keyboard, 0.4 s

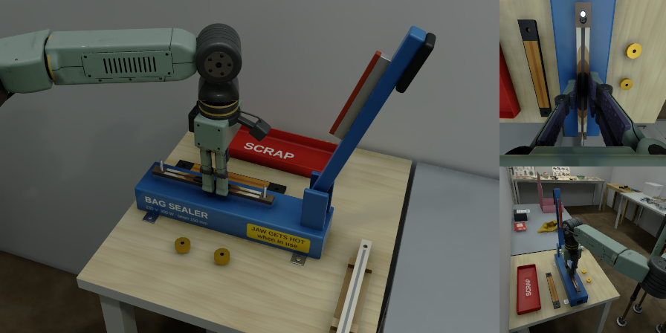R -35 649 758, -1 100 0, -33 0 -94, 17. Base. Camera 736, 2 63 77, 100 -3 0

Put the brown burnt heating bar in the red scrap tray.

> r21 x8
